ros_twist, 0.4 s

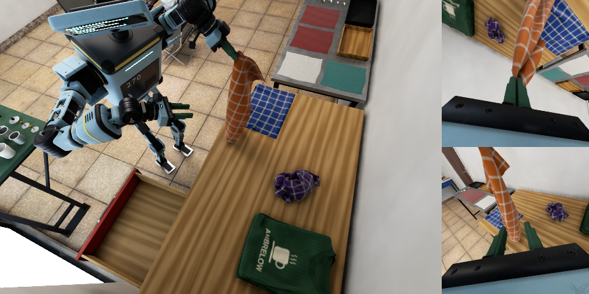R 569 -98 1189, 47 77 -42, 86 -52 1, 37. L 630 123 1326, 60 26 -75, -53 84 -13, 2. Base. Camera 1041 -431 1852, -35 37 -86, 78 62 -5

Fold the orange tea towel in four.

right_twist: {linear: {x: 0.019, y: -0.002, z: 0.011}, angular: {x: -0.04, y: 0.02, z: 0.08}}
right_gripper: {position: 0.037}
left_twist: {linear: {x: -0.013, y: 0.004, z: 0.001}, angular: {x: 0.38, y: 0.17, z: -0.48}}
left_gripper: {position: 0.000}
cmd_vel: {linear: {x: 0.000, y: 0.000}, angular: {z: 0.000}}
